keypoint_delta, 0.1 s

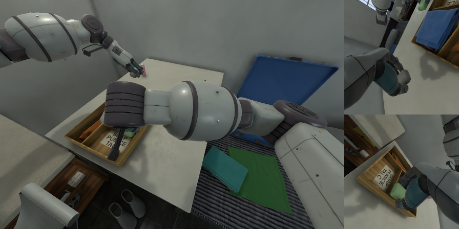R -174 381 268, 14 93 33, -92 0 39, 45, tips 21 24 153, 30 89 155, 5 89 155. L -219 344 632, 26 89 37, -82 0 57, 40, tips 22 -26 153, 30 -86 155, 6 -87 154. Base. Head 22 49. Camera 500, 0 75 66, 100 0 0

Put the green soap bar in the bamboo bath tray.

R474509494487499506514499494t501519497i500488498m500493498 L489500491516500490489500506t501486498i500510498m500505499 B500500500
